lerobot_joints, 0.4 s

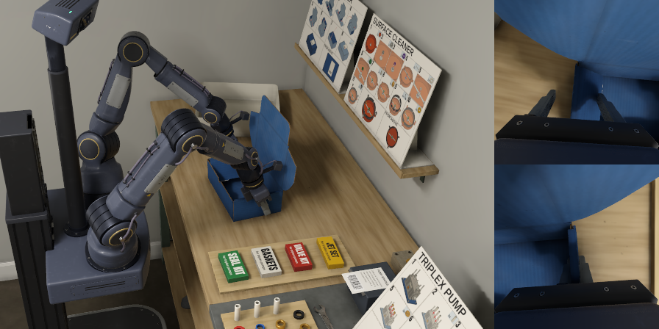R joints -18 38 0 99 -43 34 43, 541 -87 881, 36 3 -93, 9 -100 0, 9. L joints -31 28 -21 107 -29 32 38, 513 153 918, 38 3 -93, 10 -100 1, 80. Torso joints 460. Base. Camera -1 -1622 2102, 25 80 -54, 96 -27 4
{"right_j1.pos": -18.0, "right_j2.pos": 37.8, "right_j3.pos": -0.3, "right_j4.pos": 99.5, "right_j5.pos": -42.6, "right_j6.pos": 34.2, "right_j7.pos": 42.7, "right_grip.pos": 8, "left_j1.pos": -30.6, "left_j2.pos": 27.9, "left_j3.pos": -21.4, "left_j4.pos": 106.8, "left_j5.pos": -29.0, "left_j6.pos": 32.1, "left_j7.pos": 37.6, "left_grip.pos": 73, "t1.pos": 459.6, "forward.pos": 0.0, "left.pos": 0.0, "turn_left.pos": 0.0}

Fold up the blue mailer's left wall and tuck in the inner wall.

{"right_j1.pos": -18.4, "right_j2.pos": 37.6, "right_j3.pos": -0.9, "right_j4.pos": 100.2, "right_j5.pos": -43.6, "right_j6.pos": 33.0, "right_j7.pos": 43.5, "right_grip.pos": 0, "left_j1.pos": -29.0, "left_j2.pos": 31.9, "left_j3.pos": -22.3, "left_j4.pos": 107.6, "left_j5.pos": -29.7, "left_j6.pos": 26.9, "left_j7.pos": 38.3, "left_grip.pos": 36, "t1.pos": 459.5, "forward.pos": -0.1, "left.pos": -0.1, "turn_left.pos": 0.0}
